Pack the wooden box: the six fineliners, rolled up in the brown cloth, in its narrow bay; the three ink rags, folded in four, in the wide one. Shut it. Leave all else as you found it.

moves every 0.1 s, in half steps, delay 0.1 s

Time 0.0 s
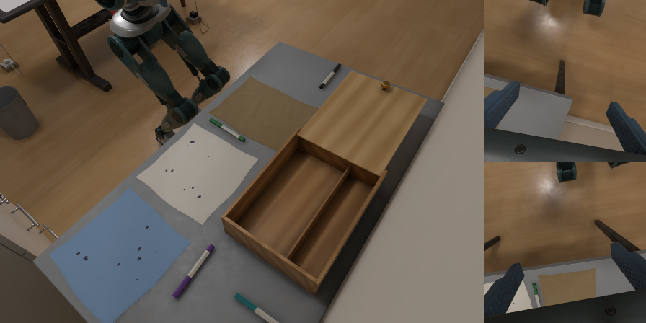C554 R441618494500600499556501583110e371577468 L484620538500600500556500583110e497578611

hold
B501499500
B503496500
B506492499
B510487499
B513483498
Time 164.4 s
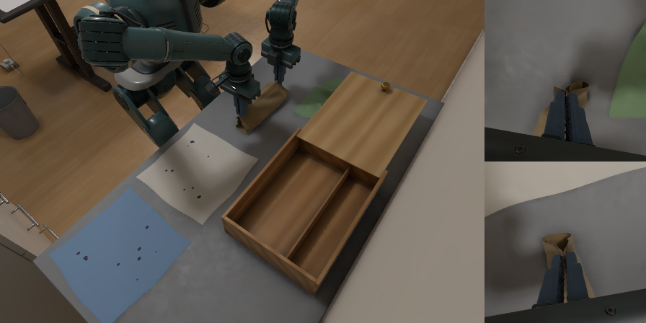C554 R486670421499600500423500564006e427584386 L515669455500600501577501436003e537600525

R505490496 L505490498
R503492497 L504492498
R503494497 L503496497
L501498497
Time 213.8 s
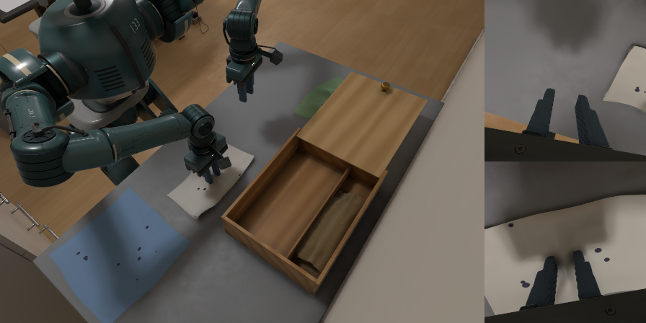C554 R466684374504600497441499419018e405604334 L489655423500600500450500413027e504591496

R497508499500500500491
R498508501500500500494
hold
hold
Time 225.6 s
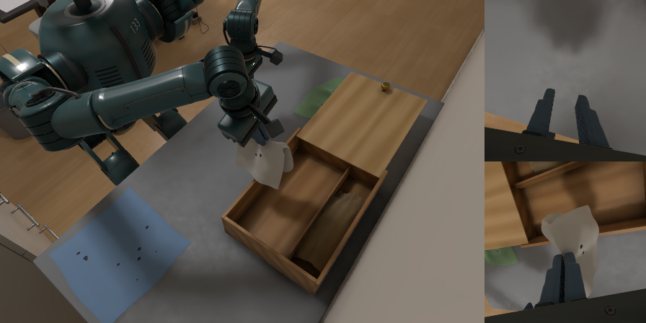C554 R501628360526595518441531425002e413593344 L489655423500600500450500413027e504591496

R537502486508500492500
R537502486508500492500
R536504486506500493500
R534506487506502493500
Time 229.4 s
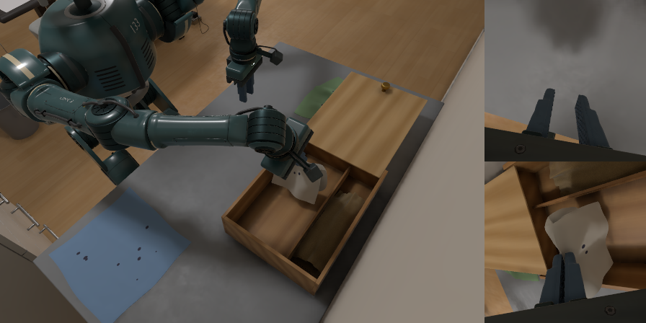C554 R522648360537587534447550431002e428610357 L490655423500600500450500413027e504591496

R493516490498500501500
R488516483496500502500
R486514482497500503500
R485510480497500503500
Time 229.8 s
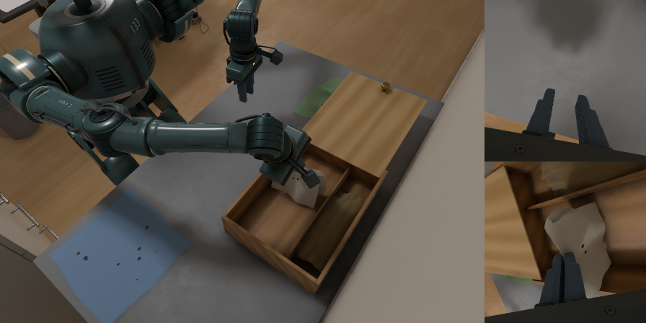C554 R521652358537587532446548431002e426611354 L489655423500600500450500413027e504591496

R483508481495500504500
R482506479495500504500
R484506479495500504500
R485504480495500504500
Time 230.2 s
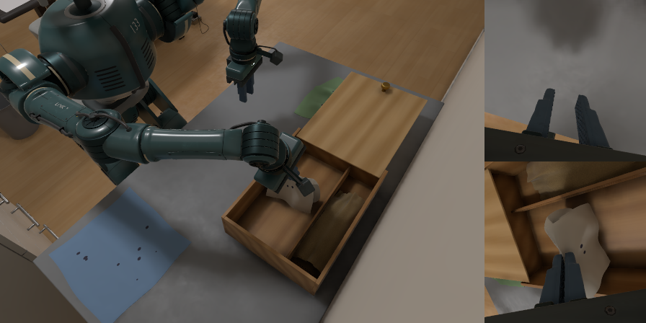C554 R517654354534589530445545429002e424611351 L489655423500600500450500413027e504591496

R486504484
R491502489498500501500
R494502492498500501500
hold
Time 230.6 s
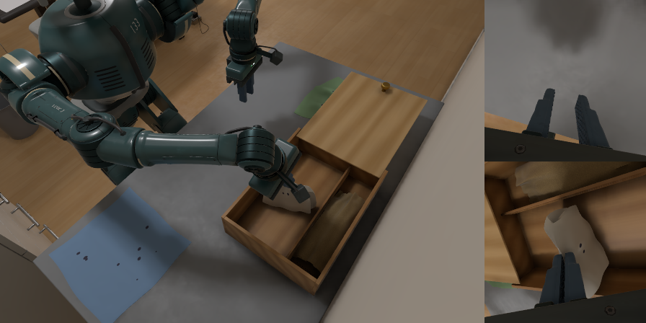C554 R514654350532591527444542428002e422611348 L489655423500600500450500413027e504591496

hold
hold
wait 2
R499502498
R496504495498500501500
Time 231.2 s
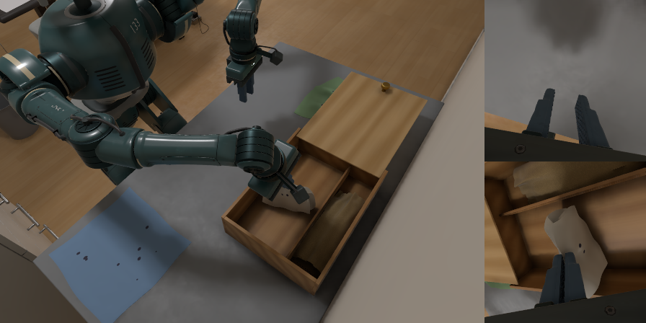C554 R514655350532591527444541428002e422611348 L489655423500600500450500413027e504591496

R492506492496500502500
R492506492
R494506492499500503500
R494508492497500503500
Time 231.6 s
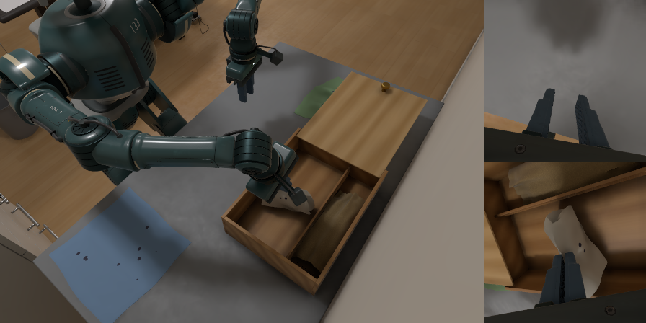C554 R513656348531592525444539427002e421611347 L489655423500600500450500413027e504591496

R492506492
R492506492498500501500
R494506492499500503500
R494506492497500503500
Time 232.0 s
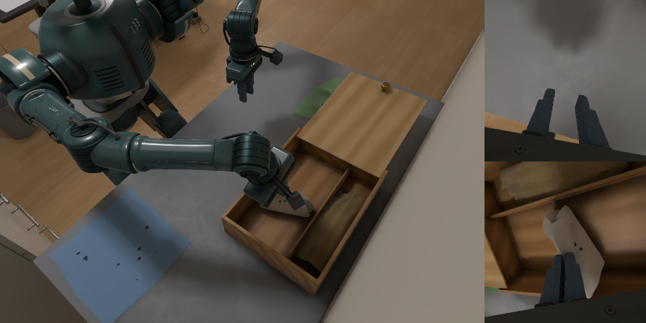C554 R511657347530592524443537427002e420611346 L489655423500600500450500413027e504591496

R494506492
R493506490498500501500
R492508492498500501500
R493506494497498503500
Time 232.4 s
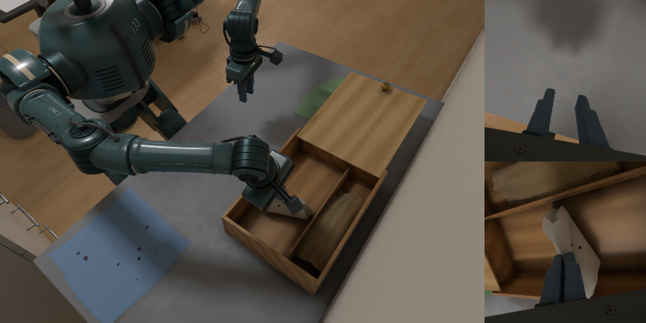C554 R510659345529593522442535426002e420612345 L489655423500600500450500413027e504591496

R495506493
R494506492496500502500
R492508492
R494508492499500503500
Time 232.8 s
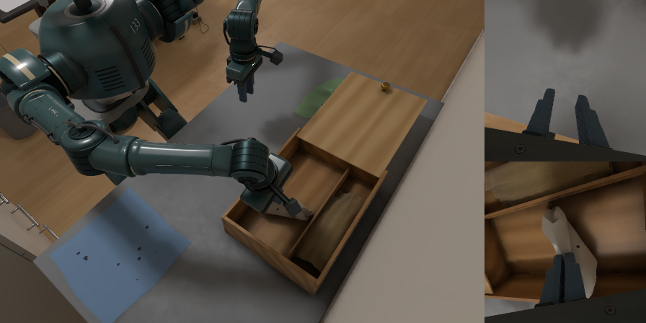C554 R509660343527594520442533425002e419612345 L490655423500600500450500413027e504591496

R494508492497500503500
R495508493
R494506492496500502500
R494508492499500503500
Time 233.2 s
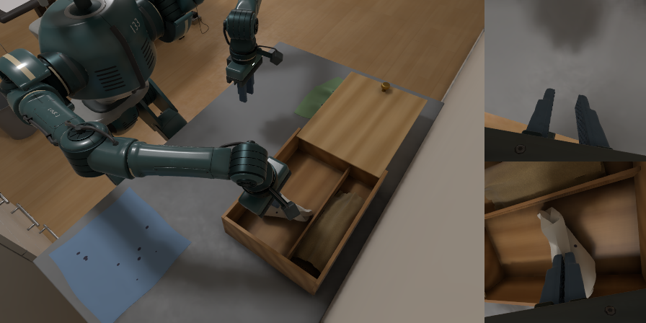C554 R507662341525595519442530425002e419612344 L489655423500600500450500413027e504591496

R495508493499500503500
R495508493497500503500
R494508492
R495508493497500503500
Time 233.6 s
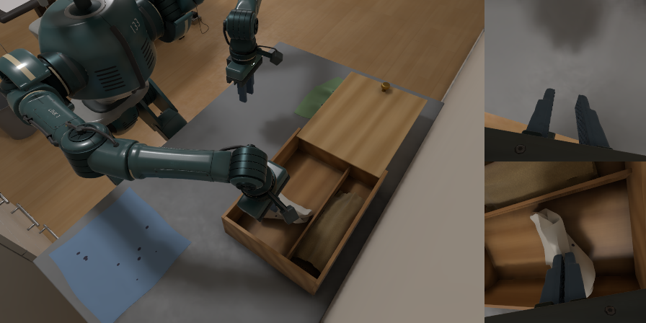C554 R506663340523596517441528424002e419613344 L489655423500600500450500413027e504591496

R492508492
R493508494
R494508492496500502500
R495508493497500503500
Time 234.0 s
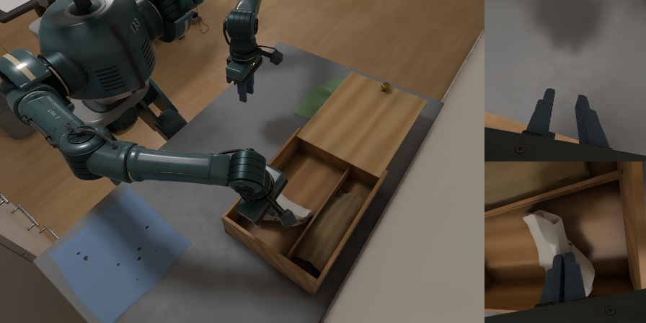C554 R505665338522596516441526424002e418613343 L489655423500600500450500413027e504591496

R495508493497500503500
R495508493
R495508493497500503500
R495508493
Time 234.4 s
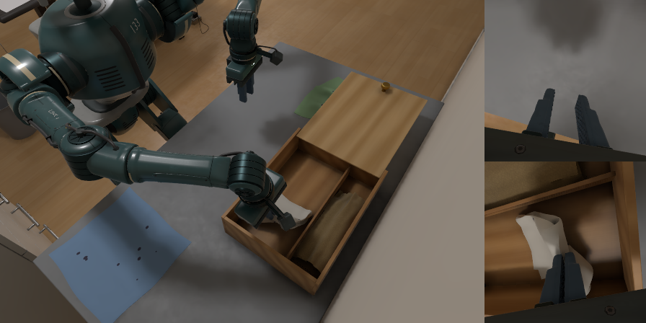C554 R504667337520597514440523423002e418614343 L489655423500600500450500413027e504591496

R495510493497500503500
R494510492496500502500
R493510494496498502500
R492508492497500503500
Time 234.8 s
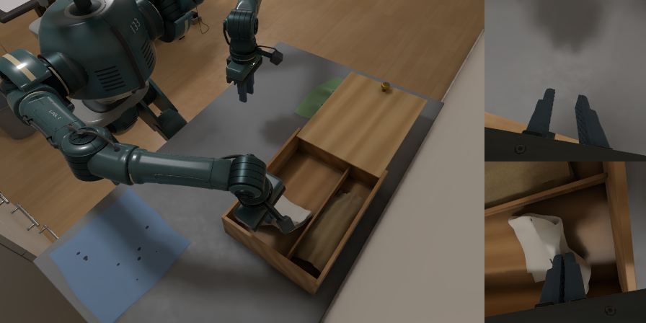C554 R503669335518598512440520423002e418614343 L489655423500600500450500413027e504591496

R495508493497500503500
R495508493496500502500
R495510493496500502500
R494510492497500503500
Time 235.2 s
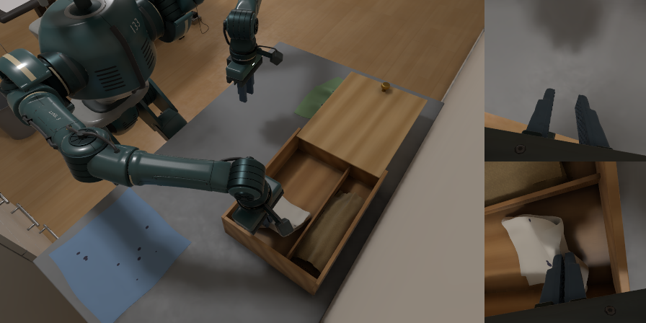C554 R501671334517598509440518422002e418615343 L489655423500600500450500413027e504591496

R495510493495500504500
R495508493
R495508493496500502500
R494508492497500503500
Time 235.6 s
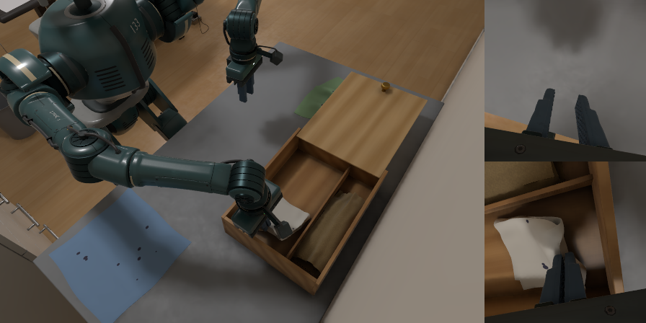C554 R500673332515599507439514422002e418615343 L489655423500600500450500413027e504591496

R495508493497500503500
R495508493495500504500
R495510493
R495510493496500502500
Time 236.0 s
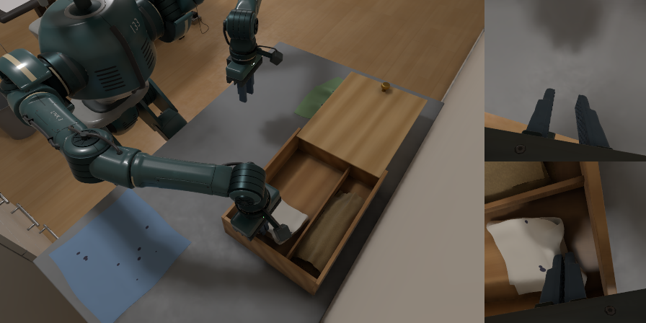C554 R499675331512599504439511421002e418616343 L489655423500600500450500413027e504591496

R494510492496500502500
R495508493497500503500
R495506493497500503500
R497506497496500502500
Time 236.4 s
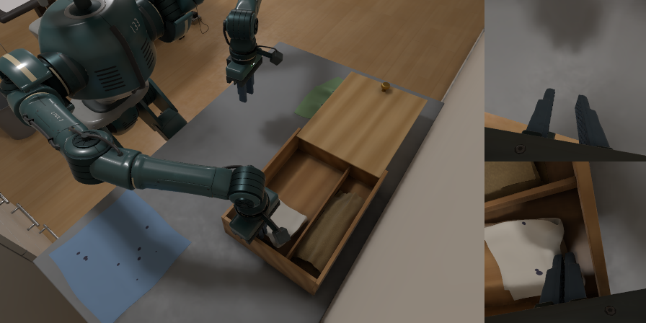C554 R498677329510599502439508421002e418616343 L489655423500600500450500413027e504591496

hold
hold
R500498500500500500518
R500494500
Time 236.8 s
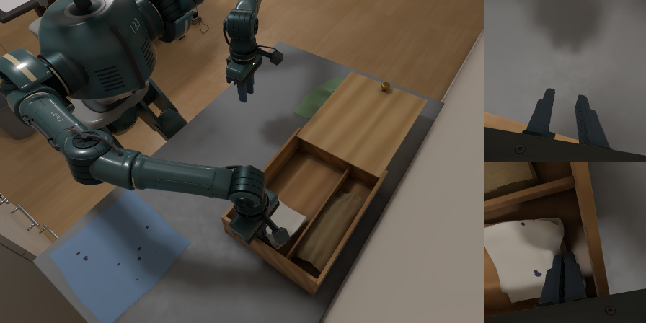C554 R498677329510599501439507421002e418616343 L489655423500600500450500413027e504591496

R500494500
R500494500
hold
hold
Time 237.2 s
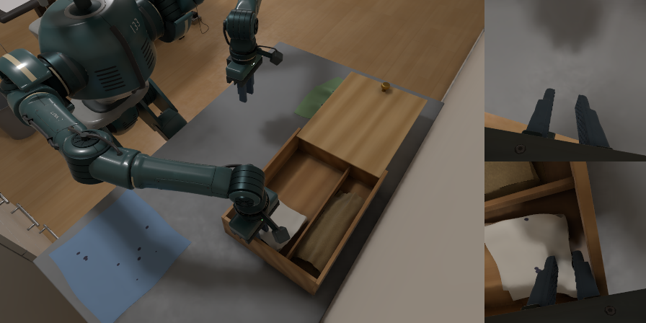C554 R498676329510600501439507421020e418616342 L489655423500600500450500413027e504591496

hold
R503488501
R503476503
R502460505
R501452506
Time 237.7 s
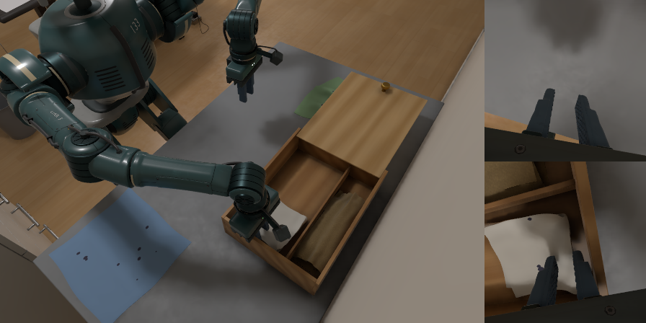C554 R498673329510599501439507421020e418615343 L489655423500600500450500413027e504591496

R499448507497502503500
R496448506496506506500
R489450505496508506500
R483456505496510506500
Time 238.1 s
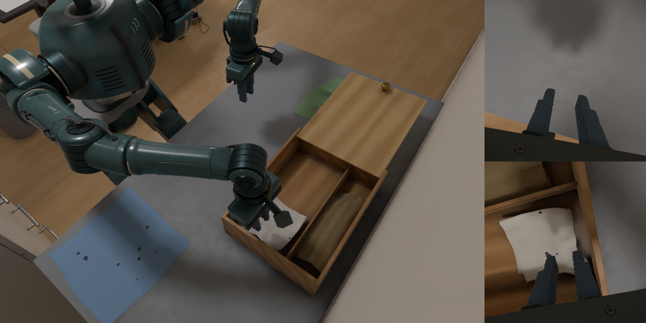C554 R498663331508600499437504422020e419609345 L489655423500600500450500413027e504591496

R475466509497512503500e479466487
R473476512499516503500
R473484512501516502500
R474488511503514501500
